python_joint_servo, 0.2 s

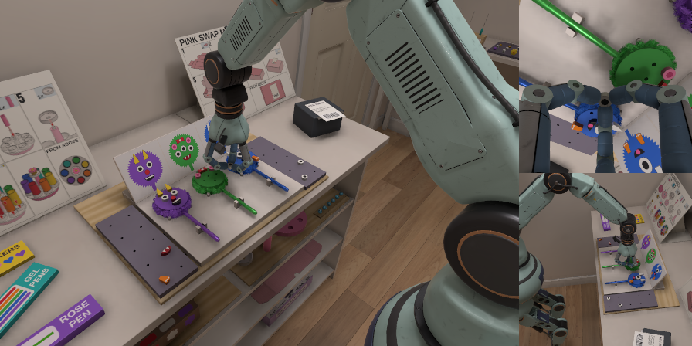R joints 13 36 94 2 43 -13, 505 -127 80, -1 0 -100, 100 -4 -1, 11, tips 0 -15 132, 12 6 132, -12 6 132. Torso joints 272. Base. Camera 60 393 606, 44 -65 -62, -80 -59 4
arm.servo_j([0.235, 0.630, 1.633, 0.040, 0.753, -0.223])
arm.gripper.move(0.011)
arm.move_thumb(0.000, -0.015, 0.132)
arm.move_index(0.012, 0.006, 0.132)
arm.move_middle(-0.012, 0.006, 0.132)
torso.move(0.272)
base.move(0.000, 0.000, 0.000)

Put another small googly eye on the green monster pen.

arm.servo_j([0.166, 0.665, 1.557, 0.034, 0.788, -0.149])
arm.gripper.move(0.000)
arm.move_thumb(0.000, -0.011, 0.130)
arm.move_index(0.005, 0.003, 0.128)
arm.move_middle(-0.006, 0.003, 0.128)
